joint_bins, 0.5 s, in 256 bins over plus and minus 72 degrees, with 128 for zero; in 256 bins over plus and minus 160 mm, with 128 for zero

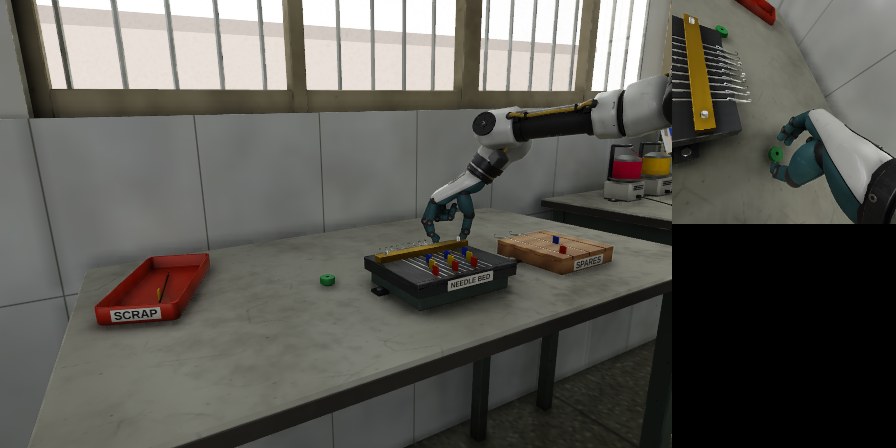R joints 13 44 65 64 -53 -36, 452 -545 32, 0 0 -100, 98 19 0, 36, tips 15 22 124, 24 72 126, 7 72 125, -10 40 66, -22 39 59. Torso joints 435. Base. Camera 238 292 267, 49 -84 -23, -87 -49 -4

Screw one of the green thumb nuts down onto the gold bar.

130 126 122 128 129 123 94 128 128 128 128 128 128 128 128 128 128 128 128 128 128 128 128 128 128 128
